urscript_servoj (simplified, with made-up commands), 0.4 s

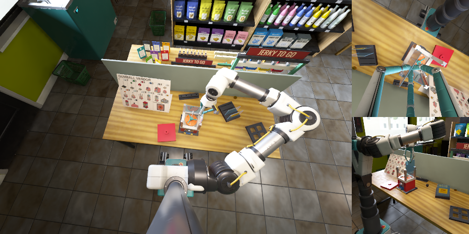R joints 118 54 -106 116 -73 88 157, 406 -170 326, -1 2 -100, 14 99 2, 0, tips 0 -6 198, 3 3 199, -4 3 199. Torso joints 367. Base. Camera 57 -7 1126, 36 2 -93, 3 -100 0
servoj([2.0545, 0.9489, -1.8439, 2.0287, -1.2770, 1.5346, 2.7462])
rq_move(255)
set_thumb([0.000, -0.006, 0.198])
set_index([0.003, 0.003, 0.199])
set_middle([-0.004, 0.003, 0.199])
set_torso([0.367])
set_base([0.000, 0.000, 0.0000])

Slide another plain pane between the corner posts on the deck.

servoj([2.0037, 0.9533, -1.9053, 2.0559, -1.3523, 1.4494, 2.7574])
rq_move(191)
set_thumb([0.000, 0.019, 0.187])
set_index([-0.029, -0.017, 0.180])
set_middle([0.028, -0.016, 0.180])
set_torso([0.366])
